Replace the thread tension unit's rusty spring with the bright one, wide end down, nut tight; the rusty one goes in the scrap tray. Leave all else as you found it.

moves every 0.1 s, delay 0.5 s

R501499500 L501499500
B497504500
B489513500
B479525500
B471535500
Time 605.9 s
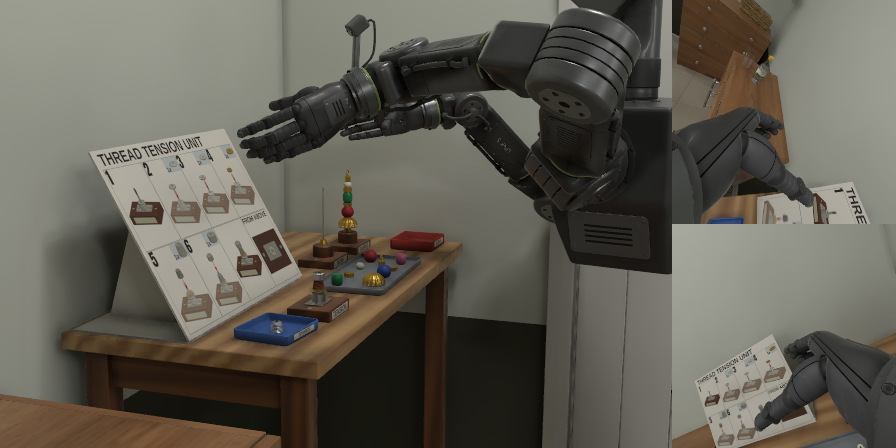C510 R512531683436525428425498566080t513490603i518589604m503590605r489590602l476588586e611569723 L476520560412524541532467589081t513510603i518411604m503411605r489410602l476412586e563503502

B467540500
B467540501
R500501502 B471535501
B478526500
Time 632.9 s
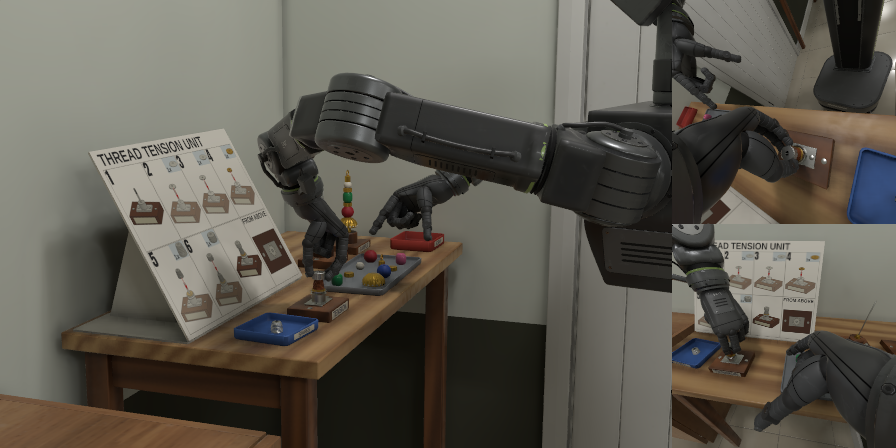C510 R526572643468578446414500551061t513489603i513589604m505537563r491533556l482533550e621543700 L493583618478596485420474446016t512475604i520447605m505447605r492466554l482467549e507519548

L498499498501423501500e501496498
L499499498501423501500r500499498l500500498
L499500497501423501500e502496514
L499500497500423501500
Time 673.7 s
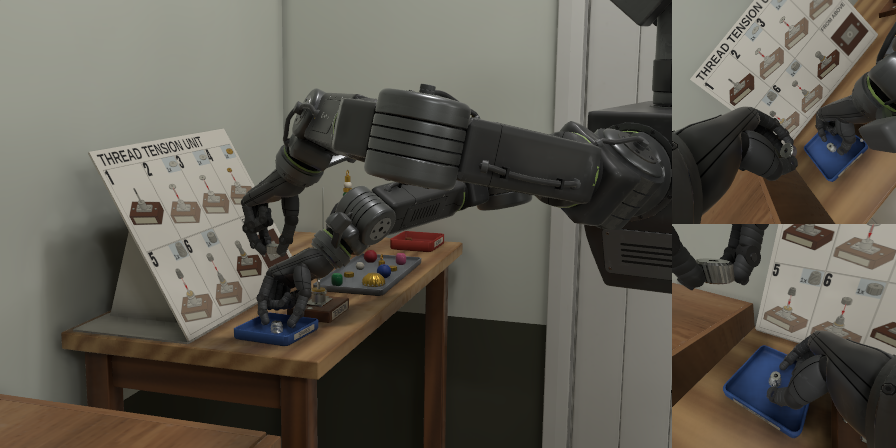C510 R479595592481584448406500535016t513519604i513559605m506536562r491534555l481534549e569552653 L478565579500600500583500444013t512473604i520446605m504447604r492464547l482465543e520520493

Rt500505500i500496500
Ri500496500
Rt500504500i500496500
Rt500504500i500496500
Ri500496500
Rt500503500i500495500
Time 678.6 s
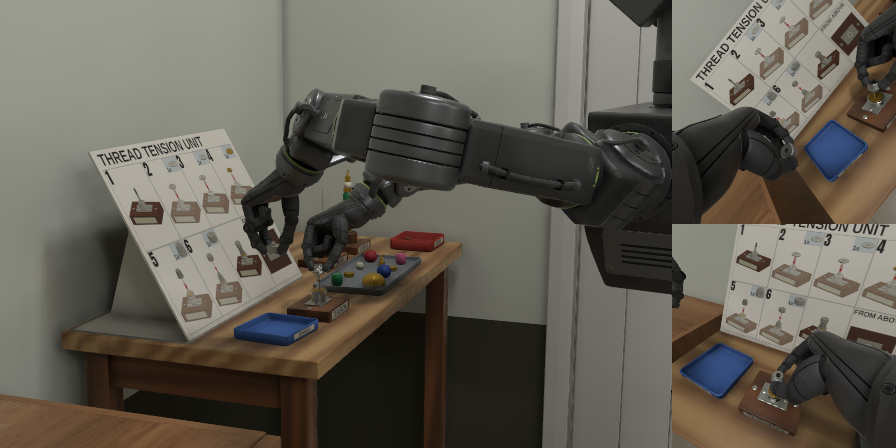C510 R493581619481584449406500535005t513527604i513551605m506537553r492535548l482535543e585544679 L478565579500600500583500444013t513473604i520446605m505447604r492464547l482465543e520520493

hold
R501502500
R501506500
R501509500
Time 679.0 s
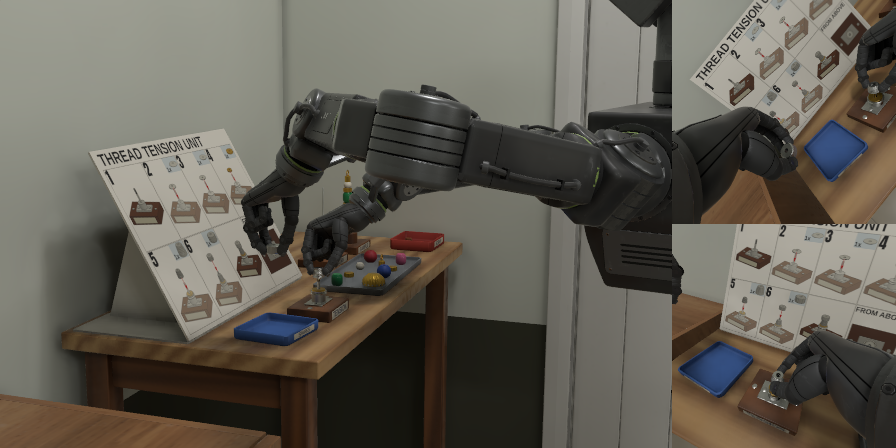C510 R493582619481584449407500535005t513527604i513551605m506537553r492535547l482535543e585545679 L478565579500600500583500444013t513473604i520446605m505447604r492464547l482465543e520520493

R502510500
R502508500
R501506500
R501503501
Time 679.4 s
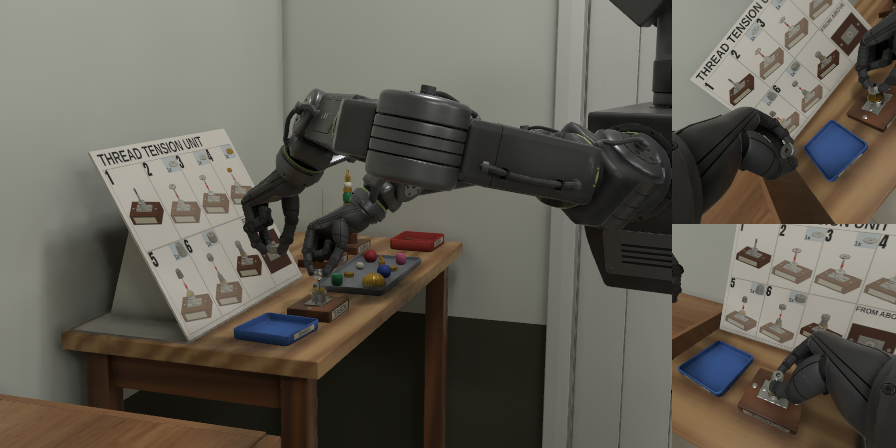C510 R493583619481584449407500535005t514527604i513551605m506537553r492536547l482535543e585545679 L478565579500600500583500444013t513473604i520446605m505447604r492464547l482465543e520520493

hold
hold
hold
Rt501508498i501492498
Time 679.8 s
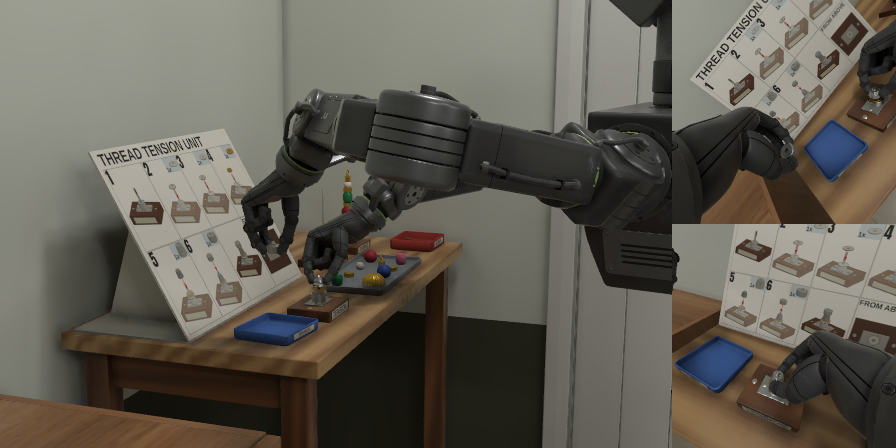C510 R493586619481584449406500535005t514527604i513551605m506537553r492536547l482535543e585547679 L478565579500600500583500444013t513473604i520446605m505447604r492464547l482465543e520520493

Rt500503499i500497499
Rt500499500i500501500
Rt500499500i500501500 L502499501500499500500
Rt500498500i500502500 L503501505500496500500
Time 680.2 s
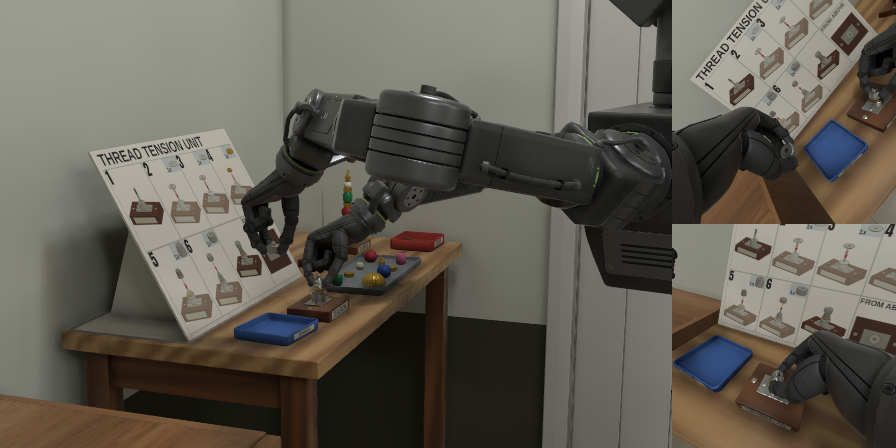C510 R493587619481584449406500535005t514527604i513551605m506537553r492536547l482535543e585548679 L478565579500600500583500444013t513473604i520446605m505447604r492464547l482465543e520520493

Rt500498500i500502500 L505502511500491500500i498509498
R502495502t500494500i500506500m500500501r500500501l500500501 L508504518500486500500
R503489505t500493500i500507500m500499505r500498503l500499503 L510505523500482501500
R505483511t499494500m500498506r500499505 L511506525500480501500
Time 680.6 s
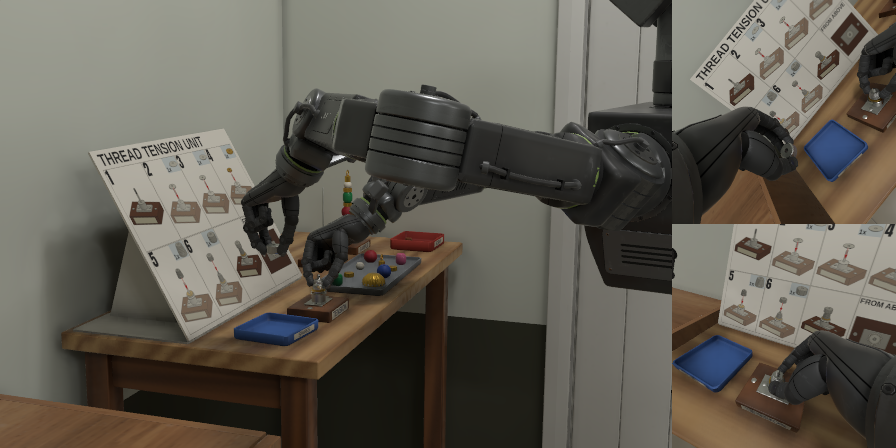C510 R493587619481584449407500535007t514526604i513552605m506537553r492536547l482535543e585548678 L478565579500600500583500444013t513473604i520446605m505447604r492464547l482465543e520520493

R508480517i499504500m499499506r500499503l501499505e509485511 L512507527500478501500
R511478526m499500505r500500502 L512507528500478500500
R513478534r500500502l501499503 L512507528500477500500e488478549
R515478541l500500502 L512507528500477500500e492476552
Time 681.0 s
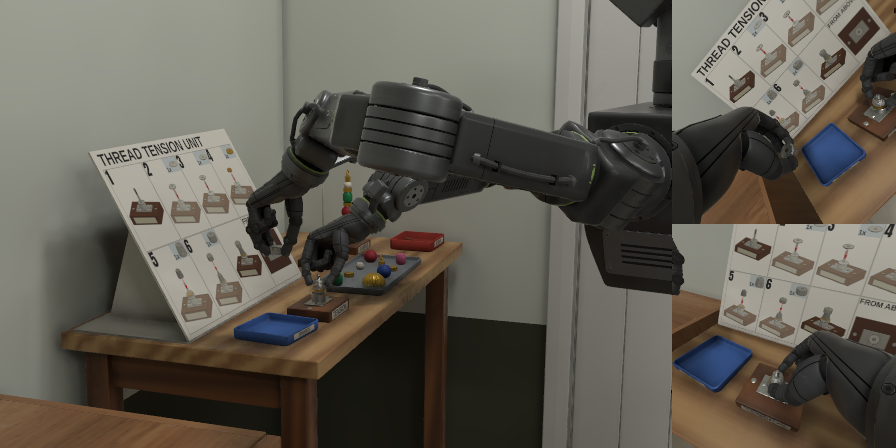C510 R493586619481584449407500536012t514522604i513556605m506537553r492535547l482535544e585548679 L479566582501600500588499453013t513473604i520446605m505447604r492464547l482465543e519518496

R517479546m500501501r500500502l500500501 L512507528500477500500e496474555
R518479550r500500502 L511506528500477500500e499475557
R519479551 L511507528500477501500e502477558
R518480550r500500502 L511507527500477501500e505481559
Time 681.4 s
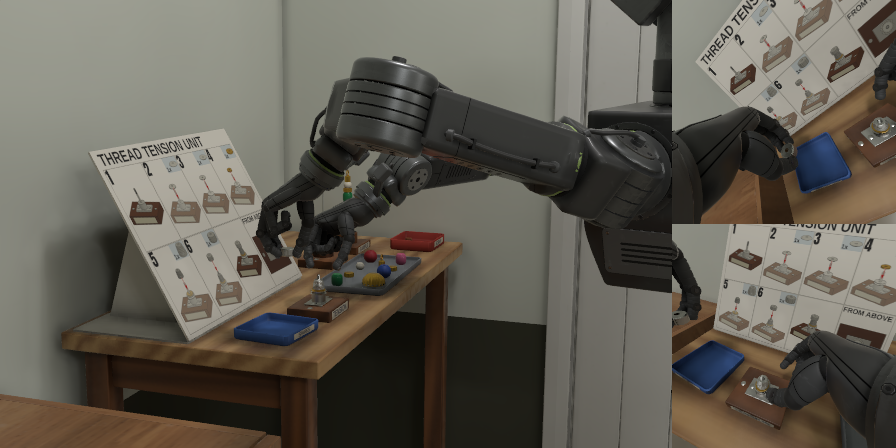C510 R495580625480584449407500536019t513517604i512562605m505536561r492534552l482533548e588544682 L483569591500600500597500476013t513473604i520446605m505447604r492464547l482465543e514513509

R518481547 L511507527500477501500e509484558
R515484541 L511507527500477500500e511488557
R513486534 L511507527500478500500e512492555
R508490522 L510507525500479500500e512496551
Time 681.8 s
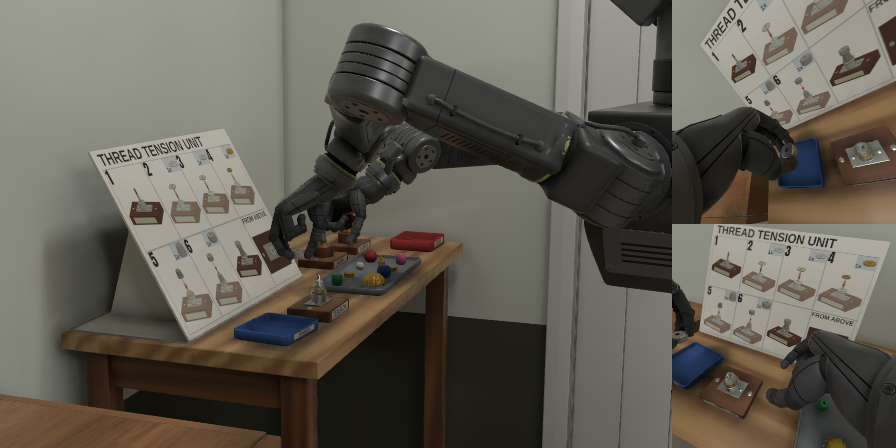C510 R501573641480584449407500536020t513517604i512562605m505537562r492534554l482533550e597540690 L486572601501600500600499503013t513473604i520446605m505447604r492464547l482465543e512505526

L509509521500482501500e512499545
L507510516500486501500e510503535
L505510511500490500500e507505525
L503509506
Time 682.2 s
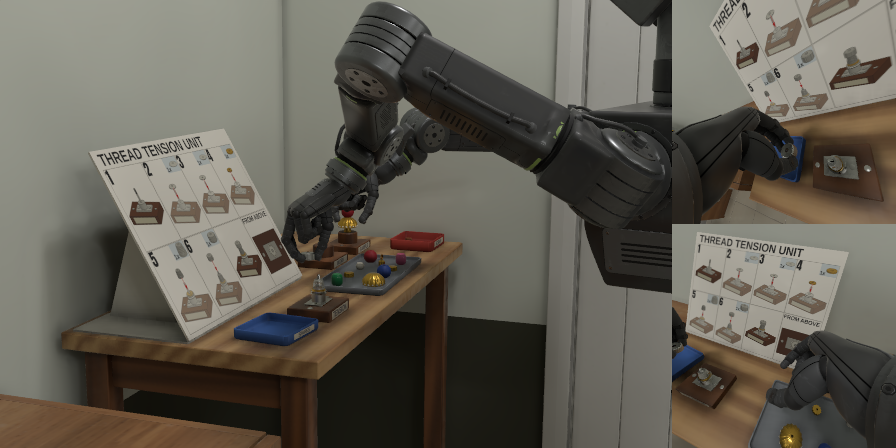C510 R506567656480583449407500536020t513517604i512562605m505537562r492534556l482533550e607537695 L490574610500600500596500529013t513473604i520446605m505447604r492464547l482465543e515499545

L502507502
hold
hold
hold
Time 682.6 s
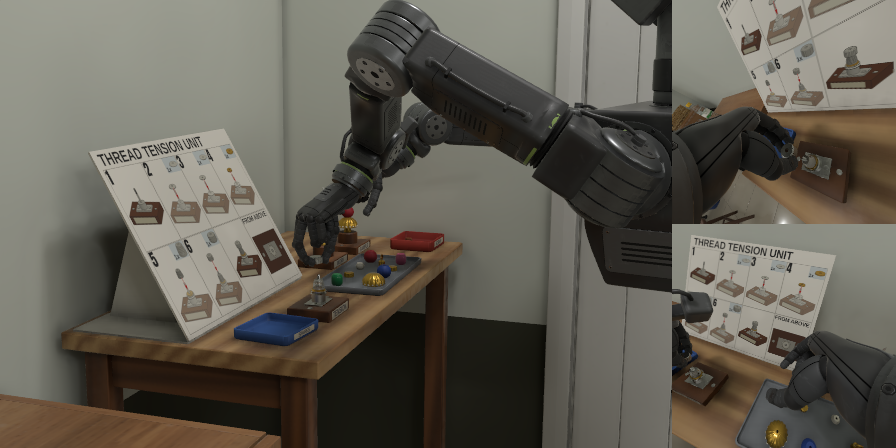C510 R508566660480583449407500535020t513517604i512562605m505537562r492534556l482533550e610536696 L493578617500600499588500548013t513473604i520446605m505447604r492464547l482465543e519498560

hold
hold
hold
L500500499
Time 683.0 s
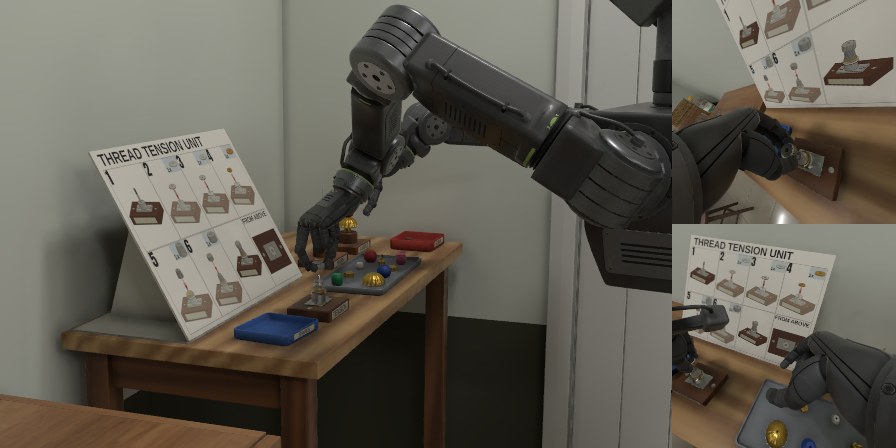C510 R508565660480584449407500536020t513517604i512562605m505537562r492534556l482533550e610536696 L493580618500600499586500551013t513473604i520446605m505447604r492464547l482465543e520499564

R500500498 L500500498
hold
hold
R501499498
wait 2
L500499499
L501500499
L502502499
